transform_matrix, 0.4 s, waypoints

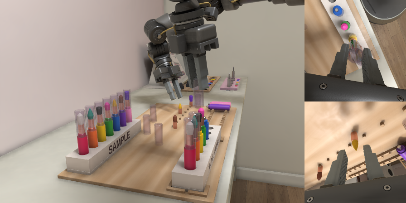R 527 -401 77, -36 30 -88, -64 -77 0, 28. L 433 55 211, -16 -13 -98, -65 76 0, 23. Base. Camera 424 650 315, 18 -95 -24, -98 -18 -4
right matrix: 0.678 -0.641 -0.361 0.527 -0.565 -0.768 0.302 -0.401 -0.471 -0.001 -0.882 0.077; gripper: 0.028
left matrix: -0.746 -0.646 -0.160 0.433 -0.633 0.763 -0.133 0.055 0.208 0.001 -0.978 0.211; gripper: 0.023
base: 0.000 0.000 0.000

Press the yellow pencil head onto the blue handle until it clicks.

right matrix: 0.680 -0.639 -0.360 0.526 -0.564 -0.769 0.301 -0.401 -0.469 -0.002 -0.883 0.074
left matrix: -0.745 -0.647 -0.162 0.433 -0.632 0.762 -0.140 0.055 0.214 -0.002 -0.977 0.212; gripper: 0.020
